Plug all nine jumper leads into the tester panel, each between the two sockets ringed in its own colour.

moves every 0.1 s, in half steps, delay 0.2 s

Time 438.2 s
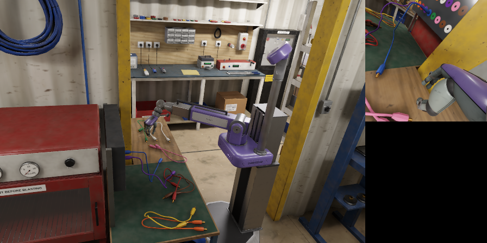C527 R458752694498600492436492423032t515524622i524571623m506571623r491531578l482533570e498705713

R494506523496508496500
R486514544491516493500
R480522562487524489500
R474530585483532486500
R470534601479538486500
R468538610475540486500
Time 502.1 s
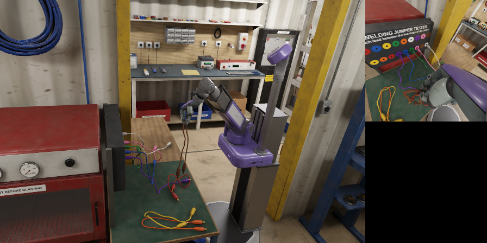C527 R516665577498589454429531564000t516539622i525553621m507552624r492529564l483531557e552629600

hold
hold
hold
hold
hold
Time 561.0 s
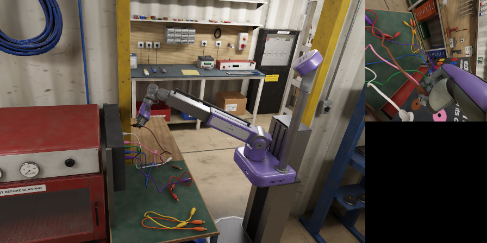C527 R443701618443582500528519406014t515532621i525562623m506561623r492529564l483531557e482662640

R469554491
R484532496
R494512499t502527487
Rt501520492i498490497m499489495r500500498l501500500
Rt501519493i498491498m499489496
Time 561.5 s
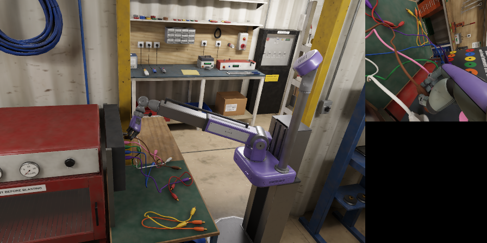C527 R433717616444583503527522406014t515533621i525562623m506561623r492529564l483531557e475673637

hold
hold
hold
hold
R504496502
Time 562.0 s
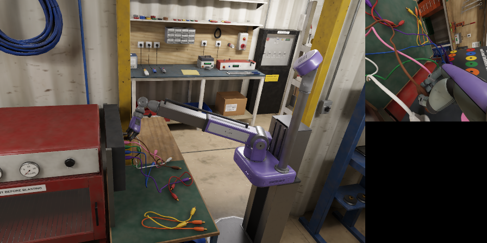C527 R433717616444583503527522406015t515532622i525562623m506561623r492528564l483531556e475673637

hold
R504496500
hold
hold
hold
R500496500500502498500
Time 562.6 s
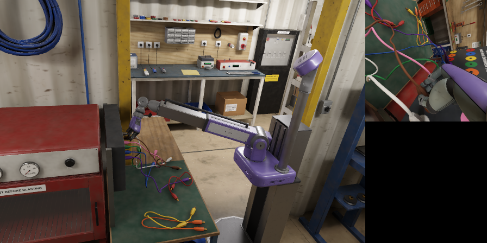C527 R433717616444583503527522406015t515532622i525562623m506561623r492528564l483531556e475672637

R498494496499506494500
R493492495499510492500
R491492493499510492500
R491494495499508494500
R492496497
R492496497
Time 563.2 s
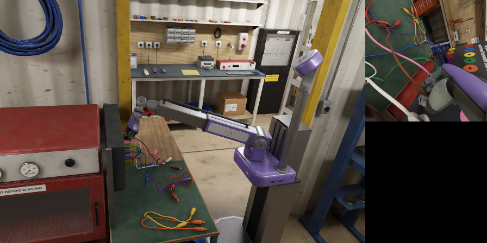C527 R431716614449586506522520404015t515532622i525562623m506561623r492528564l483531556e472671635

R492496497t500521492
R502498502t500525490i497489497m499488494
Rt500526489i497487497m499487494
Rt500525489
hold
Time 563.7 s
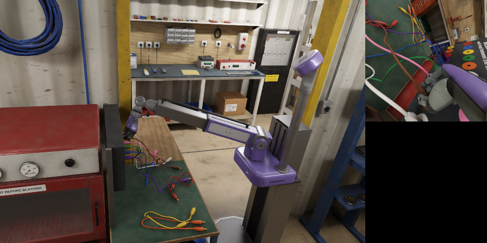C527 R431716614450586506521520404014t516532622i525563623m506561623r492528564l483531556e472671635

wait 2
Rt501527488
Rt501528487i497486496m500486493
R500498500
R498498500
hold
